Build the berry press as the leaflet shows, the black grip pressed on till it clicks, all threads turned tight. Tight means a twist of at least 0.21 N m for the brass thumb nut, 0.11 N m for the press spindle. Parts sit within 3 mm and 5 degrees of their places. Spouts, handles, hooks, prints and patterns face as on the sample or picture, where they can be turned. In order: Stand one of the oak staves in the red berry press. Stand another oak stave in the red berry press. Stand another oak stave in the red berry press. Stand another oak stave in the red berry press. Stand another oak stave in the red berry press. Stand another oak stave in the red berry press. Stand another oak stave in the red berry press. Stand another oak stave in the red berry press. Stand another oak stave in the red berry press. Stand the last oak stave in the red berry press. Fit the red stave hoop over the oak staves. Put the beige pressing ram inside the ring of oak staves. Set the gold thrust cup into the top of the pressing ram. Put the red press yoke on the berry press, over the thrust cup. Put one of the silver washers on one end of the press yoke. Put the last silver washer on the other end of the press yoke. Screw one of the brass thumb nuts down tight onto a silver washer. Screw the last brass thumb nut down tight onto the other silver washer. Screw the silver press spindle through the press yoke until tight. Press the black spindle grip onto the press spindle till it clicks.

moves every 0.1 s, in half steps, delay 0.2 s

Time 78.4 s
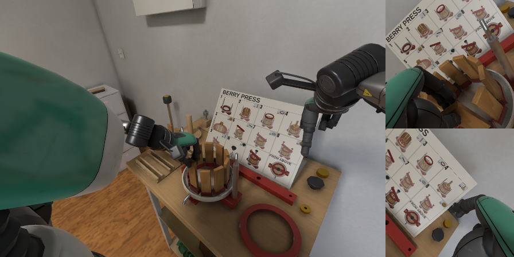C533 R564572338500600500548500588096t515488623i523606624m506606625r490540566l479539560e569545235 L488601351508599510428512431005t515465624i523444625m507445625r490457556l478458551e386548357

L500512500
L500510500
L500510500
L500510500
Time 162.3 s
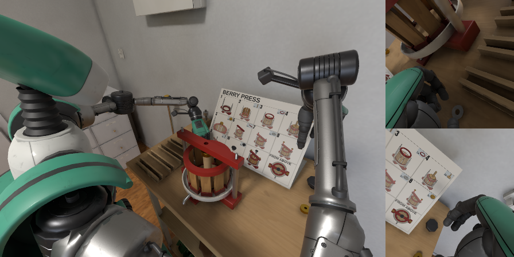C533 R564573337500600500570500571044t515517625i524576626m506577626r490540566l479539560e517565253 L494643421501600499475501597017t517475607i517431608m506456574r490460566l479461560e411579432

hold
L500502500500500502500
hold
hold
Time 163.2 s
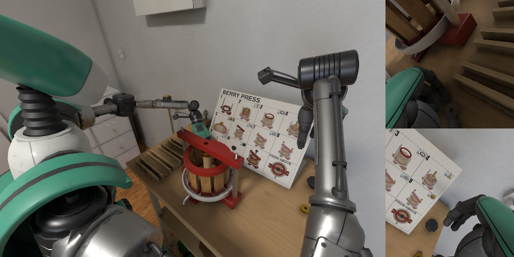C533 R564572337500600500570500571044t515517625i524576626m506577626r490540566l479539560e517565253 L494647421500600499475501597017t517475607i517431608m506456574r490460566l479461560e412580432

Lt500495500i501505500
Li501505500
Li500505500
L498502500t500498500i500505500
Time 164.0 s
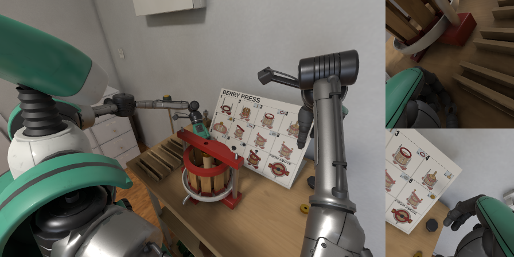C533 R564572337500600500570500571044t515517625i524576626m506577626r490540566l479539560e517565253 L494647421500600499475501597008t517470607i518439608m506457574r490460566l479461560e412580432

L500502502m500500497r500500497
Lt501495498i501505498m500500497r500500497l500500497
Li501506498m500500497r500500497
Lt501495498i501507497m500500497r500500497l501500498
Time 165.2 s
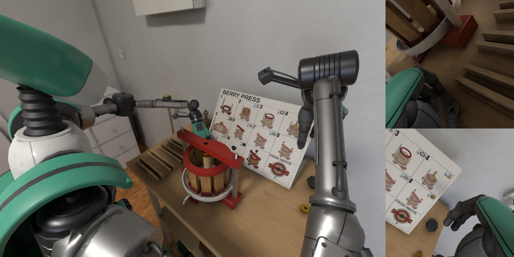C533 R564573337500600500570500571044t515517625i524576626m506577626r490540566l479539560e517565253 L494644420501600499474501597007t518469607i518439609m506456565r490459558l479460553e411579432

L544424456500484500500
L549418444500480500500t500493496r499499499l500499499e520460496
L550416440498478500500e523456494
L546416436498476500500
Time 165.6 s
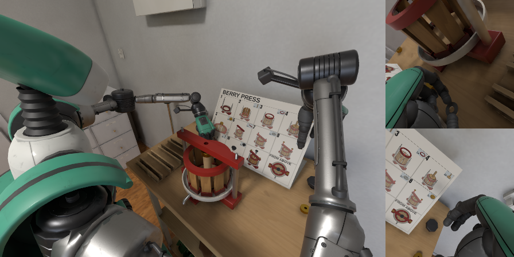C533 R564572337500600500570500571044t515517625i524576626m506577626r490540566l479539560e517565253 L502630412501600500464501593007t518469607i519439609m506455563r490458556l478459551e414573432

L542418432500474500500
L537418427500474500500
L531420422500474500500
L525424418500474500500e517448487
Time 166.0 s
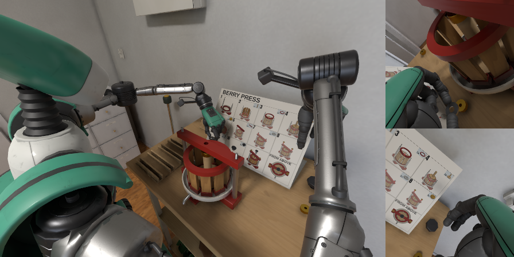C533 R564573337500600500570500571044t515517625i524576626m506577626r490540566l479539560e517565253 L511613399501600500448501585007t518469607i519439609m506455563r490458556l478458551e418565430

L520426413500472500500e515444485
L516430409498472500500e518444482
L514434407498474500500e520444476
L515442403500474500500
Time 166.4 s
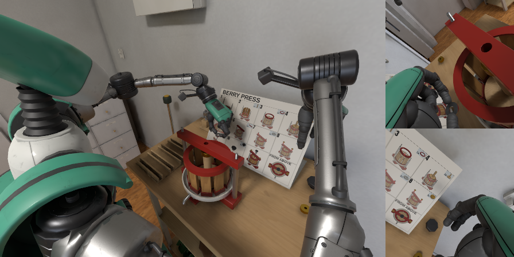C533 R564572337500600500570500571044t515517625i524576626m506577626r490540566l479539560e517565253 L516597379501600500431501572007t518469607i519439609m506455563r490458556l478458551e421554427

L517444399500474500500
L516452395498476500500
L517460397498478500500e535448445
L517474405500482500500e531454443
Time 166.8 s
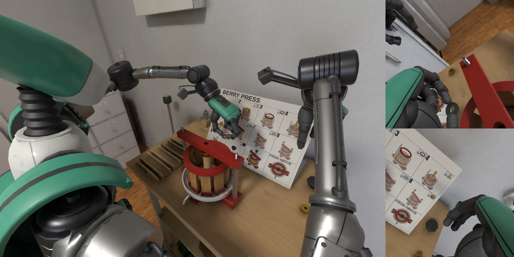C533 R564572337500600500570500571044t515517625i524576626m506577626r490540566l479539560e517565253 L520586359501600500419501559007t518469607i519439609m506455563r490458556l478458551e427543419

L515486421500486500500
L511506447500490500500
L507510470498494500500
L501512490
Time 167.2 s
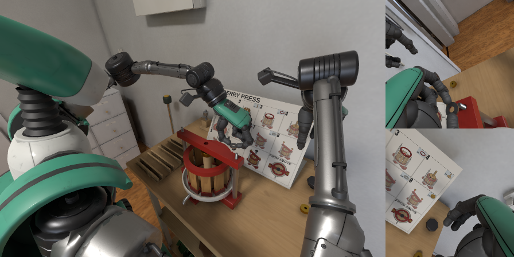C533 R564573337500600500570500571044t515517625i524576626m506577626r490540566l479539560e517565253 L523585345501600501414501551007t518469607i519439609m506455563r490458556l478458551e433536409

hold
L500500500
hold
L500500500
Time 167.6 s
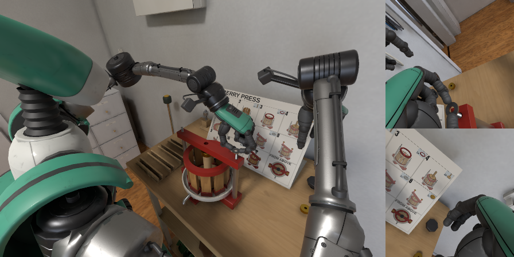C533 R564572337500600500570500571044t515517625i524576626m506577626r490540566l479539560e517565253 L523586344501600500414501551007t518469607i519439609m506455563r490458556l478458551e434536408

L502504504496500498500
L501506506492498497500
L501510508488498499500
L503510508488500499500
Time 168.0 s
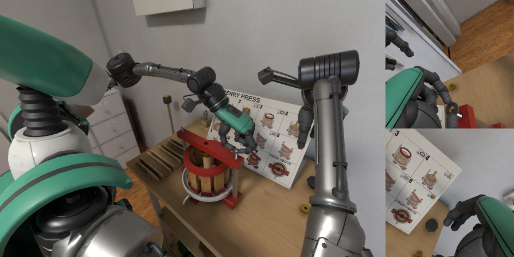C533 R564572337500600500570500571044t515517625i524576626m506577626r490540566l479539560e517565253 L523587344502600497414503551007t518469607i519439609m506455563r490458556l478458551e434538409

L501510506
L500508502
L500510500
L500510500
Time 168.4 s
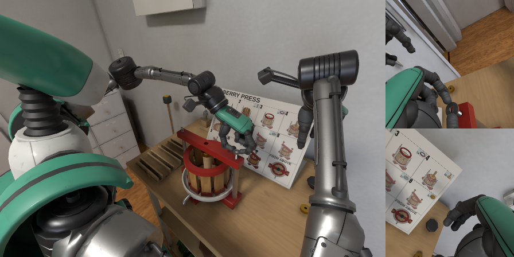C533 R564572337500600500570500571044t515517625i524576626m506577626r490540566l479539560e517565253 L523589345502600492414506550007t518469607i519439609m506455563r490458556l478458551e433541412

L500510500
L500510500
L500510500
L498510500t500495498i500507497r500499500
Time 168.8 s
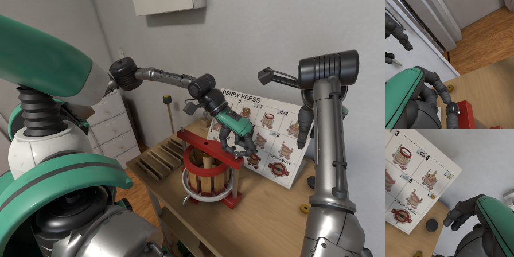C533 R564572337500600500570500571044t515517625i524576626m506577626r490540566l479539560e517565253 L524591345503600492414506550007t518469607i519439609m506455563r490458556l478458551e434542412

L498508500t500498499i500502499
L500508500t500501500i500499500r500501500
L500506500t500502500i501498500r500501500
Lt500503500i500497500
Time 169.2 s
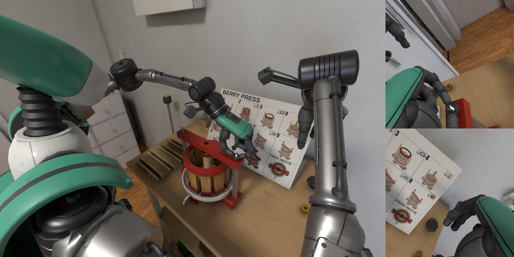C533 R564572337500600500570500571044t515517625i524576626m506577626r490540566l479539560e517565253 L523593345502600492414506550007t518469607i519439609m506455563r490457556l478458551e434542412

Lt499506501i499493500m500501504r500500503l500501503
Lt499504499i498494499m500500506r500501503
Lm500500506r500501507l501502506
R502498498t500502500i500499500m500499500 L500494500t500500499m500500506l500501503
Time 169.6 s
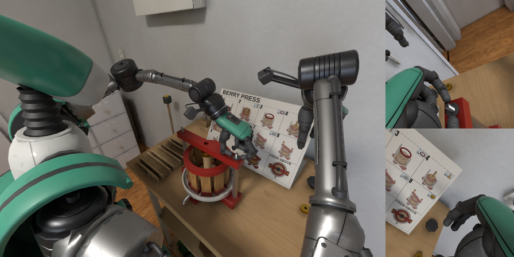C533 R564572337500600500570500571044t515517625i524576626m506577626r490540566l479539560e517565253 L523593345502600492414506551016t517475607i518432608m506456567r490459558l478459553e434543412

R509494495t500508499i500496499m500496499r500500499l500500499 L500478500m500501505l500500503e498486496
R517496487t500503500i500498500m500497500r499500500l500501500 L500462504r500500502l500500502e494482497
R530520483500496500500t500508499i500496500m500496499r500500499l500500499 L498460518m500500502r500500502e487486507
R538550479500494500500t500498500i500501500m500501500r500500501l500500501 L497470538r500500502e482498518
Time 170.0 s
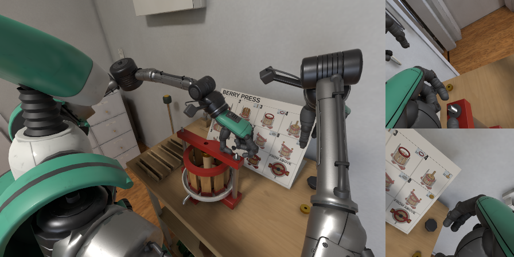C533 R566572336500600500570500571037t515522624i524573625m506574625r490540566l479539559e517565253 L524590345503600492414506550016t517475606i517431608m506457573r490459564l478460557e433541412

R540582482500490500500m500501500r500500501 L494492568l501500501e473508534
R537596485500488500500r500500501 L490506593
R529606491500486500500 L480518607
R519612494500486500500r500500499 L472524608l500501501
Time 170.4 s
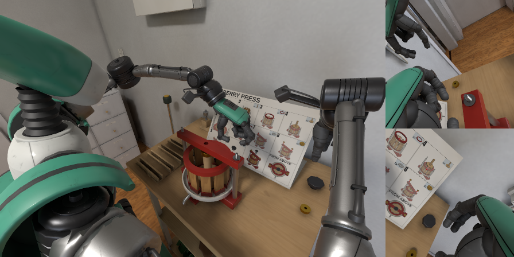C533 R575589332500600499565501576039t515520624i524574625m506574625r490540567l479539560e514568249 L522587360503600492414506550016t517475606i517431608m506456574r490459566l479460559e428541418

R515612493500486500500 L468528608e443530553
R510612495500486500500 L466530605500500500500e444528547
R506612497502486498500 L465530603e440524543
R504608498502486498500 L463532603
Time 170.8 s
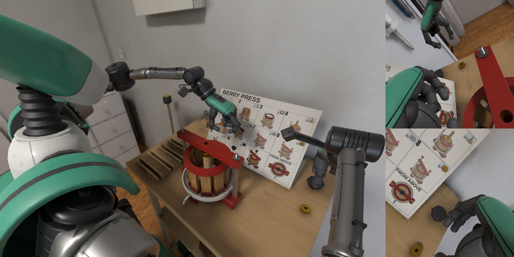C533 R577609331500600499557501582039t515520624i524574625m506574625r490540566l479539560e513572246 L516592379503600491414507550016t517475606i517431608m506456574r490459566l478461560e417548429

R502594498500490500500 L463532603502500500500
R500576500500492500500 L463532603
R500556500 L463534601504498498500e450524524
R500540500500496500500 L465534601506498499500e448520519
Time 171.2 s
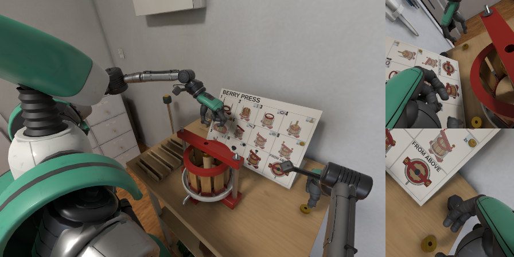C533 R578629331500600500551500586039t515520624i524574625m506574625r490540566l479539560e512576247 L509599400503600492414507550016t517475606i517431608m506456574r490459566l478461560e406554436

L465536601510498497500e452518516
R500504500 L467536601510496497500e457516512
L467538599512496497500
L471540600512494497500
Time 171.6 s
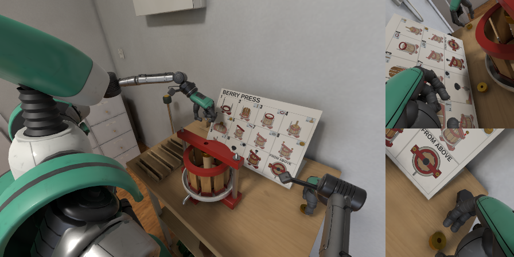C533 R578634331500600500549500587039t515520624i524574625m506574625r490540566l479539560e512578247 L501607424506600498413506549016t517475606i517431608m506456574r490459566l478461560e396558440

L475544600512494497500
R500500500 L483546601512494497500
L497550596512496497500e506518499
L514554590512496497500e527520494
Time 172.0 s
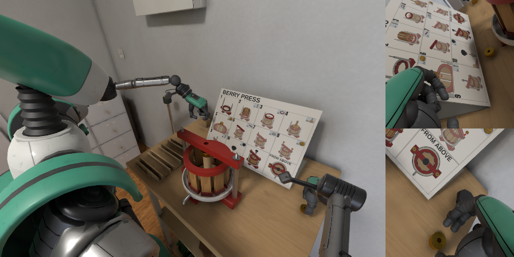C533 R578634331500600500549500587039t515520624i524574625m506574625r490540566l479539560e512578247 L497615442507600505411504546016t517475606i517431608m506456574r490459566l478461560e391563441

L542556570512496495500e555524489
L562560546510496497500
L569556518508496497500
L560550501508496497500
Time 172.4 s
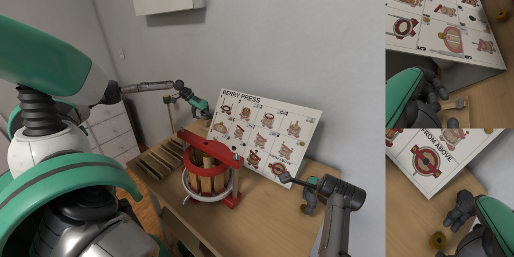C533 R578634331500600500549501587039t515520624i524574625m506574625r490540566l479539560e512578247 L505628458509599514410502544016t517475606i517431608m506456574r490459566l478461560e400568438

L541540494
L520528496
L508514499
hold
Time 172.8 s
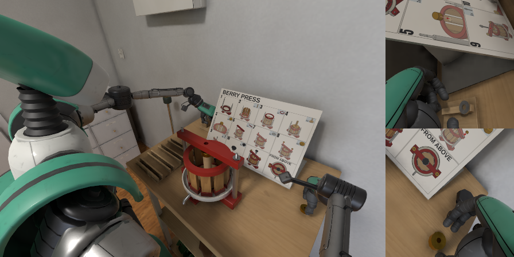C533 R578634331500600500549500587039t515520624i524574625m506574625r490540566l479539560e512578247 L513635458510598517410502543016t517475606i517431608m506456574r490459566l478461560e410573434

hold
hold
L503508494500502502500
L505516490
L505526490
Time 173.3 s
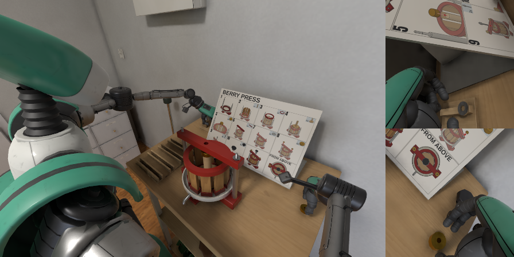C533 R578634331500600500549500587039t515520624i524574625m506574625r490540566l479539560e512578247 L513635457510598517410502543016t517475606i517431608m506456574r490459566l478461560e411574434

L504526496t500497500i500503500
L502524498t500495500i500505500
L500516498
L498508500i500505500
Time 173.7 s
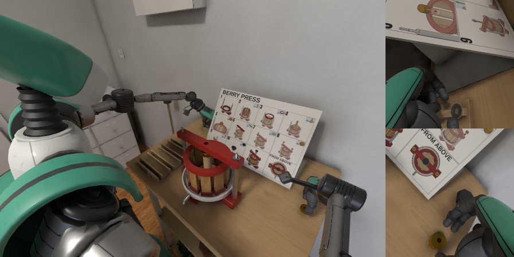C533 R578634331500600500549501587039t515520624i524574625m506574625r490540566l479539560e512578247 L514640456510598517410501544014t517474606i517432608m506456574r490459566l478461560e413576432

Li500505500
Lt500499500i500505500
Lt501498500i501505500
Lt500500499i500502499
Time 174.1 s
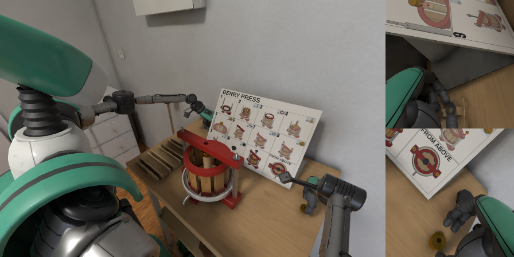C533 R578634331500600500549500587039t515520624i524574625m506574625r490540566l479539560e512578247 L514642456510598517410501544008t517470606i518438608m506456574r490459566l478461560e412577432

L500500500t501497498i501504497m500500498r500500498l501499498
Lt500494497i501506496m500500497r500500497
Lm500500497l501499497
Lm500500497r500500497
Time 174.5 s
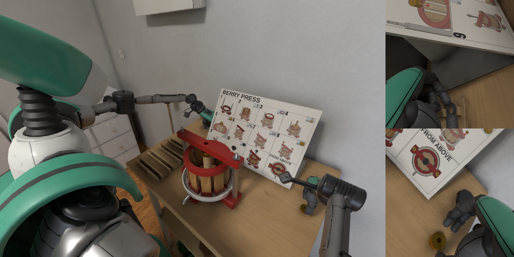C533 R578634331500600500549500587039t515520624i524574625m506574625r490540566l479539560e512578247 L514642456510598517410501544007t518470606i518439608m506456573r490459565l479461558e412577432

Lm500500497r500500497l500500498
Lm500500497l500500498
Lm500500497r500500497l500500498
hold
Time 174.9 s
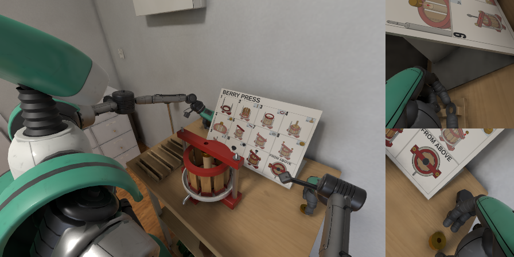C533 R578634331500600500549500587039t515520624i524574625m506574625r490540566l479539560e512578247 L514642456510598517410501544007t518469607i518439608m506456569r490459561l479460555e412577432

Lm500500497r500499497l500499498
hold
Lm500500497r500499498l500499498
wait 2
L500494500m500499499r500499499l500499499
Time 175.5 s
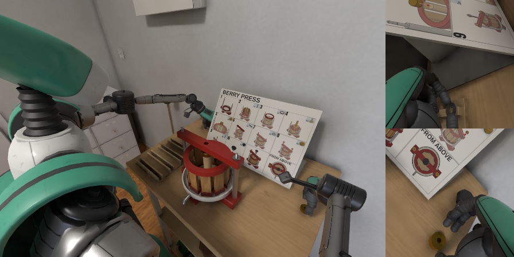C533 R578634331500600500549500587039t515520624i524574625m506574625r490540566l479539560e512578247 L514642456510598517410501544007t518469607i518439608m506456563r490458557l478459552e413577432

L498484500
L488470501
L470458499500502500500e460470522
L448444497e433458532
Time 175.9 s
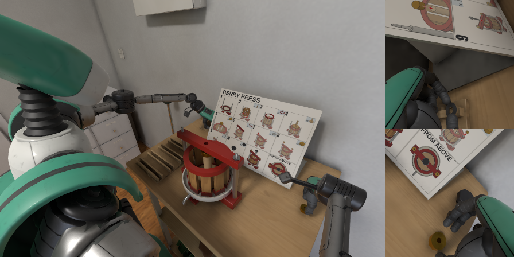C533 R578634331500600500549501587039t515520624i524574625m506574625r490540566l479539560e512578247 L512638456510598517410501544008t518469607i518439608m506455563r490458556l478458551e411575433

L430432492500502500500
L428424475500502500500
L438420458500502500500
L457422438500504502500
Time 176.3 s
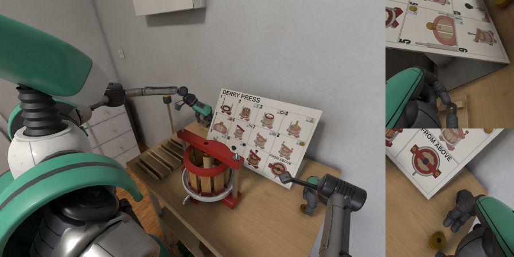C533 R578634331500600500549501587039t515520624i524574625m506574625r490540566l479539560e512578247 L499625453511598517411502545008t518469607i518439608m506455563r490458556l478458551e395567440

L473426423
L482430412500504502500e474460502
L484434408e478462500
L484436408500502500500e482464498
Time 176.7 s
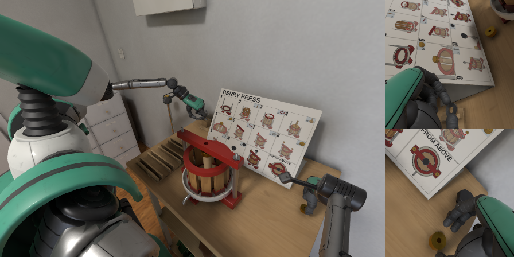C533 R578634331500600500549501587039t515520624i524574625m506574625r490540566l479539560e512578247 L494612439510598517412501547007t518469607i518439608m506455563r490458556l478458551e385559441

L482438408498504500500e488468497
L480438408
L478440408
L476442405500502502500
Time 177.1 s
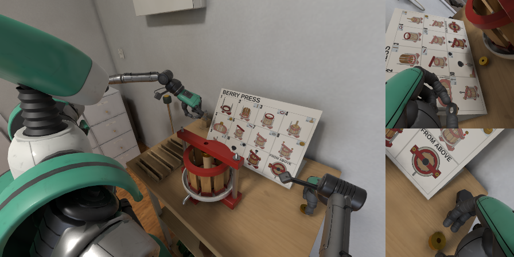C533 R578634331500600500549500587039t515520624i524574625m506574625r490540566l479539560e512577247 L490598418511598517413502549007t518469607i518439608m506455563r490458556l478458551e383552441

L474444405500504502500
L474448405500504500500e507466493
L474454407e507464491
L476466415500502500500e511468491
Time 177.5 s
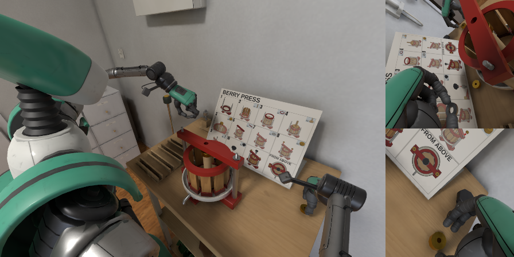C533 R578634331500600500549501587039t515520624i524574625m506574625r490540566l479539560e512577247 L486588402511598517413501550007t518469607i518439608m506455563r490458556l478458551e383547440

L478484430e513480493
L488498455
L492512475
L497512490
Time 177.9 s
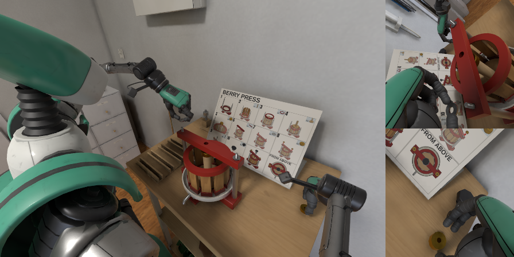C533 R578634331500600500549500587039t515520624i524574625m506574625r490540566l479539560e512578247 L482584387511598517414501551007t518469607i518439608m506455563r490458556l478458551e385541438

hold
hold
hold
L500502502498500502500
L500506502497500506500
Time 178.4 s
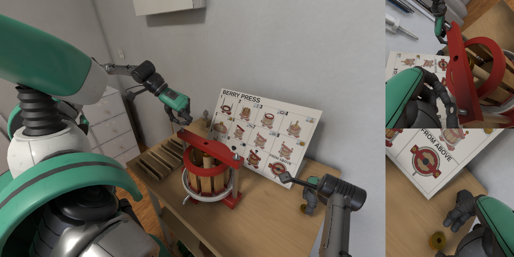C533 R578634331500600500549500587039t515520624i524574625m506574625r490540566l479539560e512578247 L481585386511598516414501551007t518469607i518439608m506455563r490458556l478458551e385542438

L502510500497500508500
L502512498497500510500
L502512498497500508500
L500510500
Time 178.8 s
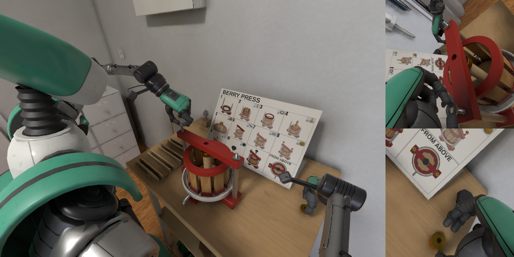C533 R578634331500600500549500587039t515520624i524574625m506574625r490540566l479539560e512578247 L481587386506599515414498551007t518469607i518439608m506455563r490458556l478458551e387542438

L500510500t499494496r499499500
L500510500
L500510500
L500510500
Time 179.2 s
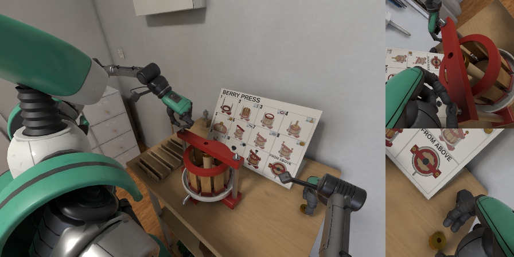C533 R578634331500600500549500587039t515520624i524574625m506574625r490540566l479539560e512578247 L481590386505599514414497551007t517469607i518438608m506455563r490457556l478458551e388543438

L500510500
L500510500
L500510500t500497498i501504498
L500510500t500499500i500501500
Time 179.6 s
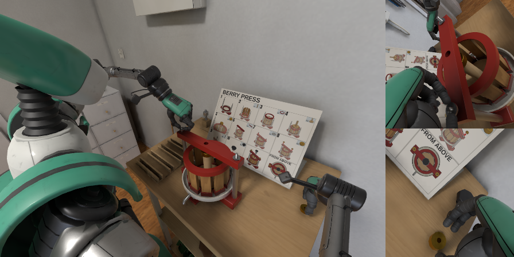C533 R578634331500600500549500587039t515520624i524574625m506574625r490540566l479539560e512578247 L481592386505599514414497551007t517469607i518438608m506455563r489457556l478458551e388544438

L500508500t500501500i500499500
Lt500502500i500498500
Lt500503500i500497500
Lt500505500i499494500m500501505r500502503l501502503
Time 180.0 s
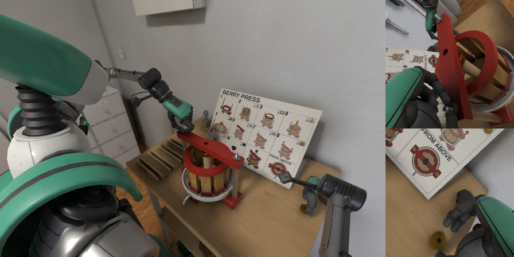C533 R578634331500600500549500587039t515520624i524574625m506574625r490540566l479539560e512578247 L481593386505599514414497551009t517470607i518438608m506455563r489457556l478458551e388545439

Lm500501506r500501503l501503504
Lm500500506r500502506l500501503
R500504502 Lm500500506r500500504l500500502
R503512506 Lm500500505r500500504l500500502
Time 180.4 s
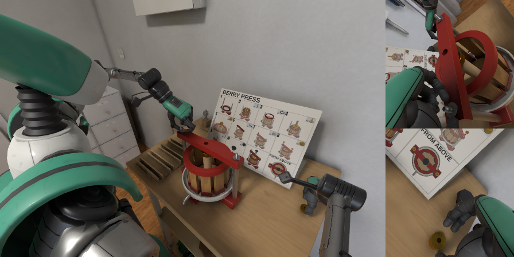C533 R578634331500600500549500587039t515520624i524574625m506574625r490540566l479539560e512578247 L481593386505599514414497551016t517475607i517432608m506456569r490459561l478460555e388545439

R505522509 Lm500500504r500500502
R505530507 Lr500500502l501500502
R504530502t500505500i500496500m500495500 Lr500500502
R500524500 Ll501500502
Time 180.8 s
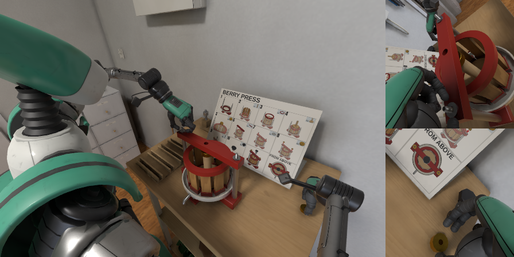C533 R579638332500600500549501587039t515520624i524574625m506574625r490540566l479539560e513580249 L481593386505599514414497551016t517475607i517432608m506456574r490459564l478460557e388545439

R500514500t500505500i500496500m500495500 Lr500501501
Rt500504500i500496500m500495500 Lr500501501
Rt500504500i500496500m500495500 Ll500501501
Rt500504500i500496500m500495500
